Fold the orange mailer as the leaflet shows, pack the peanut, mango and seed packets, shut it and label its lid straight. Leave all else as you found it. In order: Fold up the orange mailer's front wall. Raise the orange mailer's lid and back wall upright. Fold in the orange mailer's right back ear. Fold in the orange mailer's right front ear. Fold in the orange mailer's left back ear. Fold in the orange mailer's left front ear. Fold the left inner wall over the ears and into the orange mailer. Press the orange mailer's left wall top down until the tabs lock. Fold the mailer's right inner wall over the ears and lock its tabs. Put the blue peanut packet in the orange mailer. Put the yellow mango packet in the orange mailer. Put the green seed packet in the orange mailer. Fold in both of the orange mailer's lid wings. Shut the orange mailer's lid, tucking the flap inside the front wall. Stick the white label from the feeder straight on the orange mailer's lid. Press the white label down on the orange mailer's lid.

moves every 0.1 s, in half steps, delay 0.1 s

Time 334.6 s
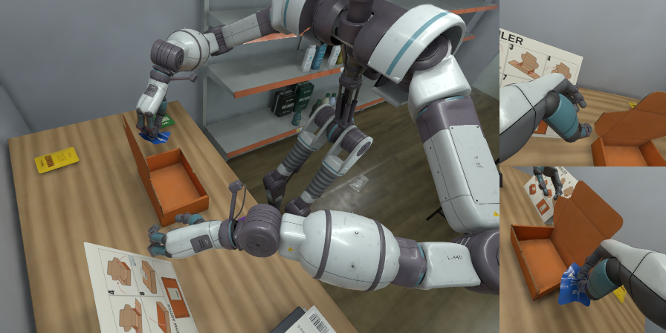C547 R437663423495600493457492410000t521551651i531568654m504564657e479635558 L470654331447562558574499568040t521472653i530412654m505412654e632609300

R542500431497540503500
R542502431498540501500
R541508434498540501500
R536520439499536502500
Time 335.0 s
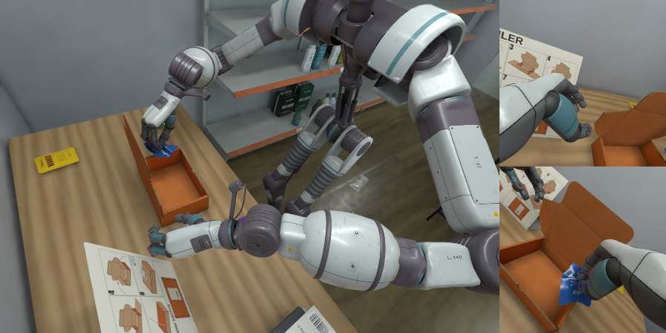C547 R447663407493599493431490428000t520551651i531568654m504565657e484654534 L470654331447562558574499568040t521472653i530412654m505412654e632609300

R527548454499528502500t504521492
R516574473499522502500
R508588490501514502500
R503590497501508502500e536522511
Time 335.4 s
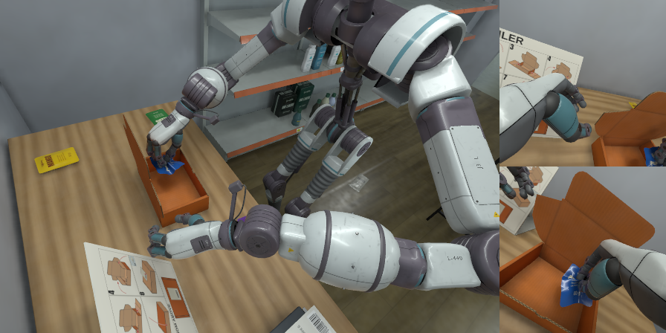C547 R451672399491599493419489443000t520551651i531567654m504566657e490662526 L470654331447562558574499568040t521472653i530412654m505412654e632609300

R500590500501506502500e533516514
R500578500498506501500e530516513
R500546500
hold
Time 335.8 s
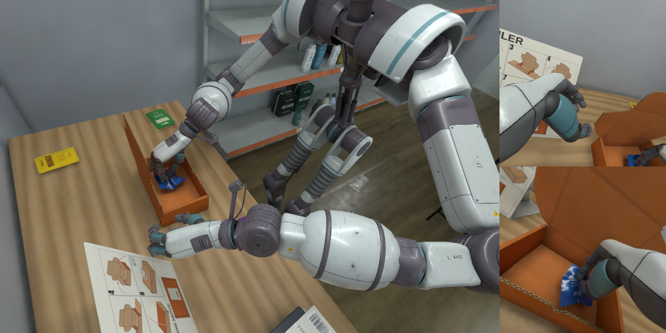C547 R452690399490599494416488447000t519552651i531568654m504566657e497666528 L470654331447562558574499568040t521472653i530412654m505412654e632609300

hold
hold
hold
hold
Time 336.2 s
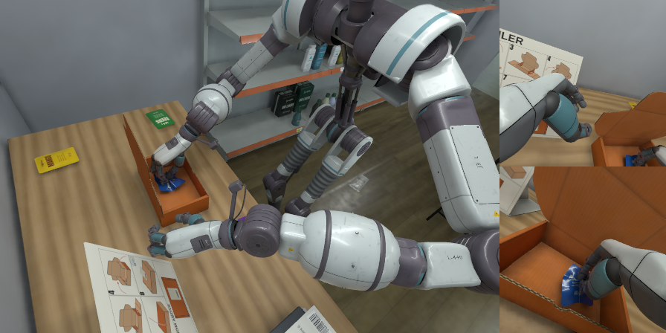C547 R452692399490599493416488447000t519552651i531568654m504566657e498666528 L470654331447562558574499568040t521472653i530412654m505412654e632609300

hold
hold
hold
hold
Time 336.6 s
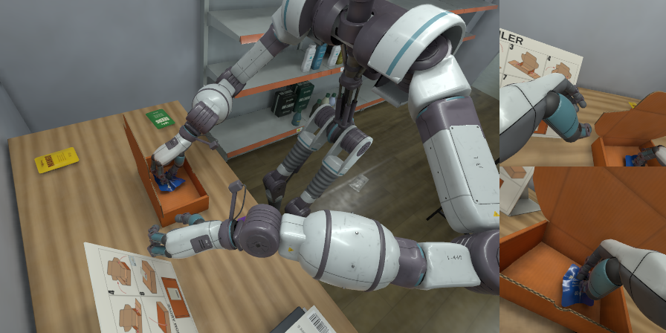C547 R452692399490599493416488447000t518552651i531568654m504567658e498666528 L470654331447562558574499568040t521472653i530412654m505412654e632609300

hold
hold
Rt507518493i498486494m503485492
R500496500t506503498i499499498m502500496
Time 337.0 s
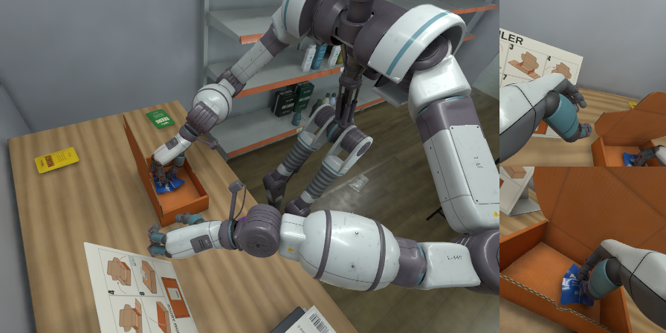C547 R452692399490599493416488447000t517552650i531567654m504567658e498666528 L470654331447562558574499568040t521472653i530412654m505412654e632609300

Rt505479503i499520501m501519498
R500494500t505466503i500528501m501530497
R500494500t501466502m501528499
R502488501t500482500i500515500
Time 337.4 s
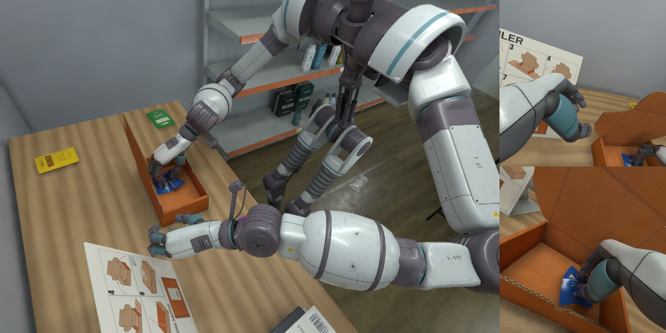C547 R452691399490599493416488447030t521534653i530584655m505585655e498666528 L470654331447562558574499568040t521472653i530412654m505412654e632609300

R510456506
R518418514m500501500
R513402526502500499500
R502410539e466472513
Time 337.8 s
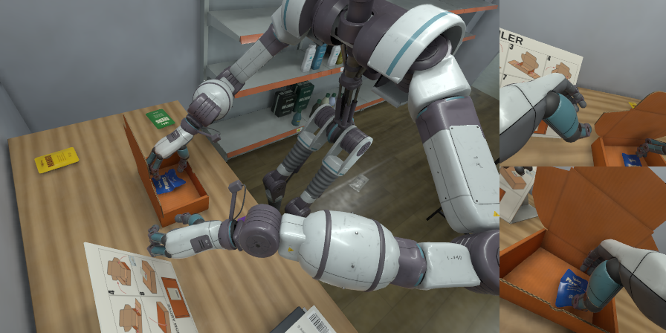C547 R454682400490599493416487447063t521516653i530599655m506600654e496665528 L470654331447562558574499568040t521472653i530412654m505412654e632609300

R476438558
R452468577501498498500
R438484586503496497500
R434486587503498497500
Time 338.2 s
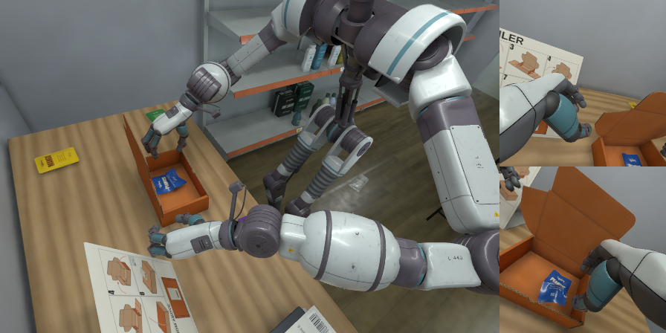C547 R448668414490599494416489447063t521516653i530599655m506600654e490656541 L470654331447562558574499568040t521472653i530412654m505412654e632609300

R434488587501498498500e488442590
R436490587501498498500e493436591
R436488587501498498500
R433488584501498498500
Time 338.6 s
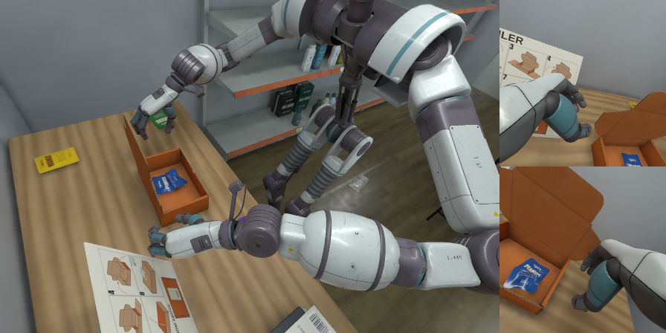C547 R436666431492600495417491445063t521516653i530599655m506600654e489646556 L470654331447562558574499568040t521472653i530412654m505412654e632609300

R422496574501498498500 L501502502
R413502556501498498500
R405512523501498498500
R400520491501498498500
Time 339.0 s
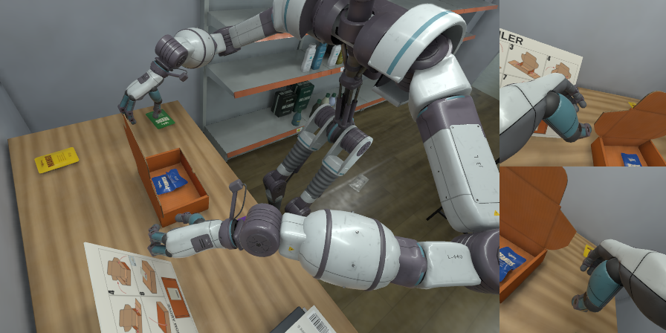C547 R420665447494600496418493443063t521516653i530599655m506600654e488635568 L470654331447562558574499568040t521472653i530412654m505412654e632609301

R402526465501498498500
R407528452
R409528445502500499500
R411530444
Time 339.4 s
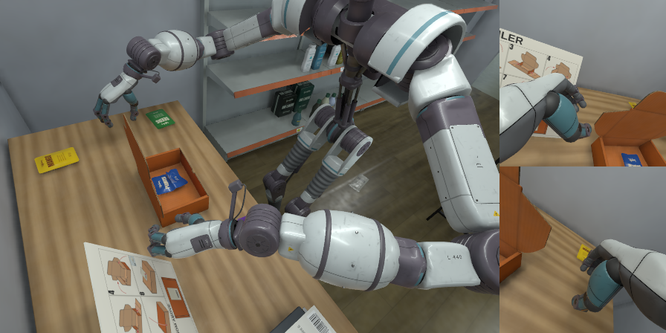C547 R399670442497600497419496442063t521516653i530599655m506600654e480637556 L470654331447562558574499568040t521472653i530412654m505412654e632609301

R413530444502498501500
R413530444
R411528443500498500500
R411530443500498500500
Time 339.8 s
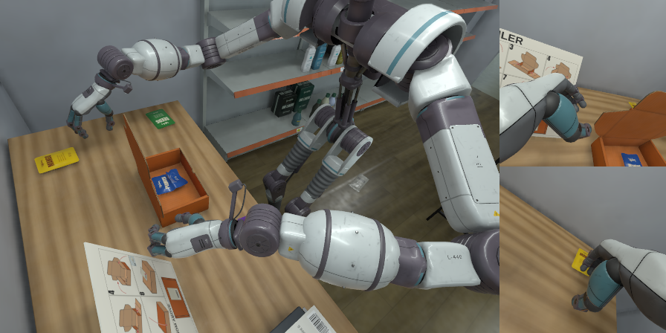C547 R378677430499600499419498441063t521516653i530599655m506600654e470640531 L470654331447562558574499568040t521472653i530412654m505412654e632609301

R411530443502498501500
R413530442
R413530442501498502500
R418528447
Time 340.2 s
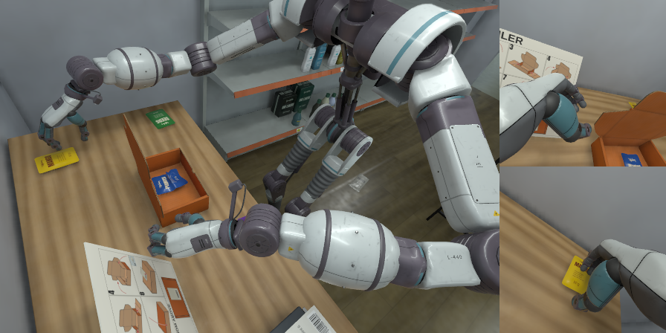C547 R359684419501600500420500440063t521516653i530599655m506600654e462635509 L470654331447562558574499568040t521472653i530412654m505412654e632609301

R449516464501500502500
hold
R499500498
hold
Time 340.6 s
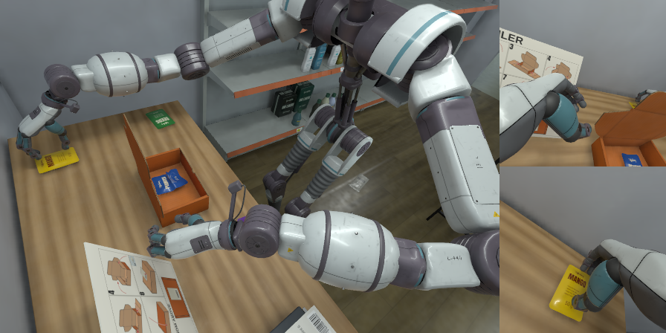C547 R350687413501600500420501439063t521516653i530599655m506600654e459632500 L470654331447562558574499568040t521472653i530412654m505412654e632609300

hold
hold
hold
R499500498
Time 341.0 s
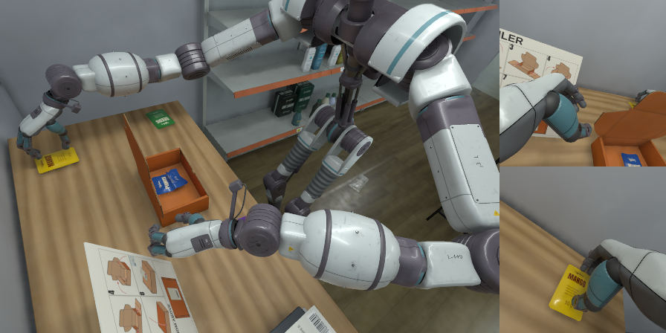C547 R350687413500600500420500439063t521516653i530599655m506600654e459632500 L470654331447562558574499568040t521472653i530412654m505412654e632609301

hold
hold
hold
R502526499500496500500t500503500i500498500m500499500
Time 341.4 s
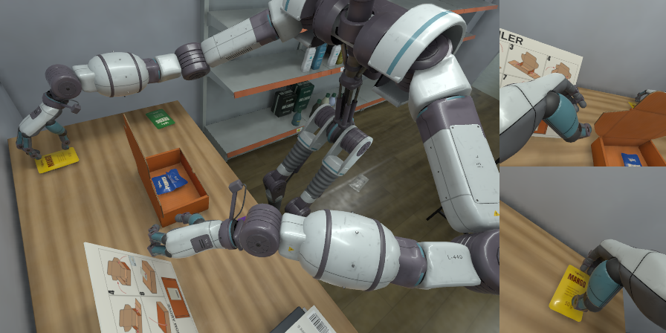C547 R350687413500600500420500439063t521516653i530599655m506600654e459632499 L470654331447562558574499568040t521472653i530412654m505412654e632609301

R504550499500492500500t500506500i500495500m500495500
R504554499i500495500
R499536498t500504500i500494500m500495500
R499520498t500504500i500494500m500495500
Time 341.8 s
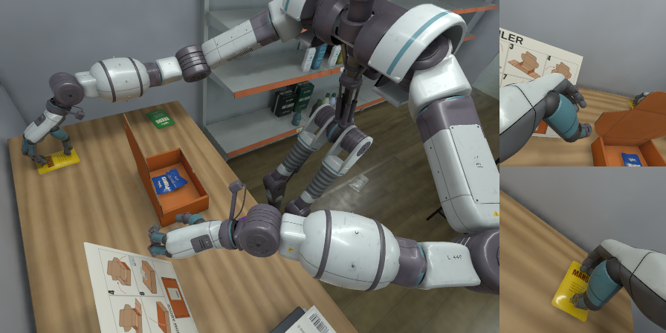C547 R351695412500600500423500437054t521521653i530594655m506595654e461634497 L470654331447562558574499568040t521472653i530412654m505412654e632609301

Ri500494500m500495500
Rt500504500i500494499m500496500
R501510502t500504500i500493499m500495500
Rt501505500i500494500m500495500
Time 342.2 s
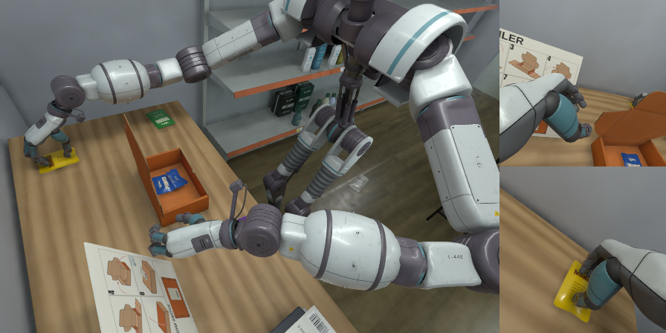C547 R351696412500600499423500437048t521522653i530590655m506591654e461634497 L470654331447562558574499568040t521472653i530412654m505412654e632609301

Rm499495500
Rt501505500i500495500m499495500
Rt500506500i500494500m500495500
Ri500493500m500495500
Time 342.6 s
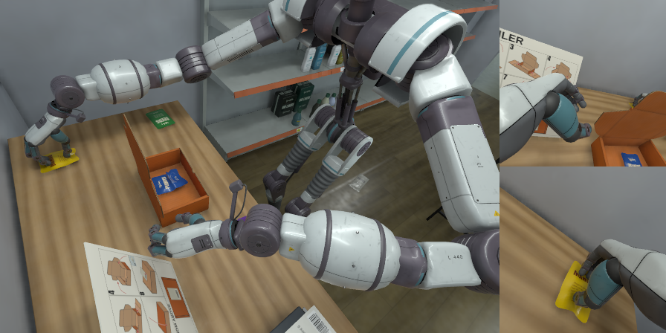C547 R351696412500600500423500437040t521524653i530584655m505585655e461634497 L470654331447562558574499568040t521472653i530412654m505412654e632609301

Rt500502500i500493500m500495500
Ri500492500m500495500
Ri500492499m500494500
Ri500491499m500494500
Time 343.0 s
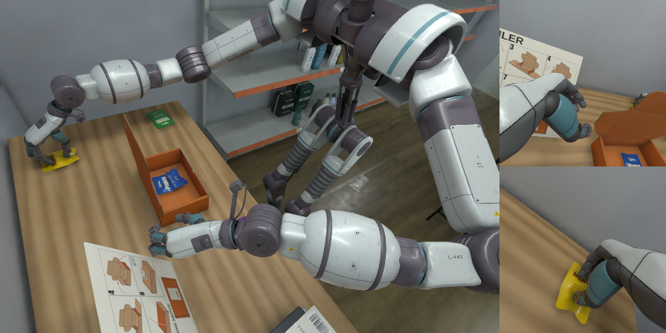C547 R351696412500600500423500437035t521524654i529579656m506580655e461634497 L470654331447562558574499568040t521472653i530412654m505412654e632609301

Ri500497499m500494500
Rm500494499
Rm500493499
Rm500494499
